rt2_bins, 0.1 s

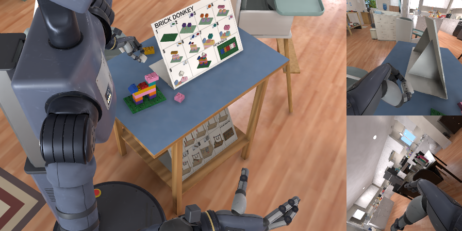R 495 -318 1213, 60 80 7, 80 -60 -5, 96, tips 15 -12 123, 21 106 124, 4 106 125, -13 107 122, -28 104 102. L 170 555 819, 60 -25 -76, -39 -92 0, 15, tips 15 -25 124, 15 -64 125, 7 -45 63, -10 -43 56, -22 -42 51. Base. Camera 288 -711 1936, 1 64 -77, 100 -3 -1

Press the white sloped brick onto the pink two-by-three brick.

0 128 128 128 128 128 128 0 128 128 128 128 128 128 128 128 128 128 128 128 128 128 128 131 120 132 128 129 143 255 128 128 128 128 128 128 128 128 128 128 128 128 128 128 128 128 128 128
